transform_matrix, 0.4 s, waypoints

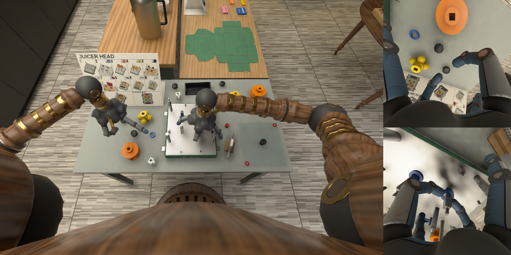R 476 -40 75, 2 5 -100, -94 33 0, 26, tips 0 -23 164, 116 0 177, 0 23 164, -117 0 177. L 481 357 128, 0 0 -100, -95 32 0, 41, tips 0 30 163, 146 0 158, 0 -30 163, -144 0 160. Base. Head 0 64. Camera 98 2 886, 44 0 -90, 0 -100 0
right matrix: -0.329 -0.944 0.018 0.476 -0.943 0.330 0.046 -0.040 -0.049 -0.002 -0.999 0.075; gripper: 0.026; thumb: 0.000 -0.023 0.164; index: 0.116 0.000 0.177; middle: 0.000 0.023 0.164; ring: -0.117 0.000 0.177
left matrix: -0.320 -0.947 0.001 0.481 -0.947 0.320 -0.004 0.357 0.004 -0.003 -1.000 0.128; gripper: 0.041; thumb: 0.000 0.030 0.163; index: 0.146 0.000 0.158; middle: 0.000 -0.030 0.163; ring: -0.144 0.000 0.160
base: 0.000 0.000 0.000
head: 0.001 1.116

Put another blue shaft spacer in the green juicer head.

right matrix: -0.329 -0.944 0.020 0.475 -0.942 0.330 0.061 -0.040 -0.064 0.001 -0.998 0.052; gripper: 0.012; thumb: 0.000 -0.017 0.160; index: 0.115 0.000 0.177; middle: -0.001 0.014 0.158; ring: -0.116 0.000 0.177
left matrix: -0.320 -0.948 0.002 0.481 -0.948 0.320 -0.004 0.357 0.003 -0.003 -1.000 0.128; gripper: 0.040; index: 0.145 0.000 0.158; ring: -0.146 0.000 0.157
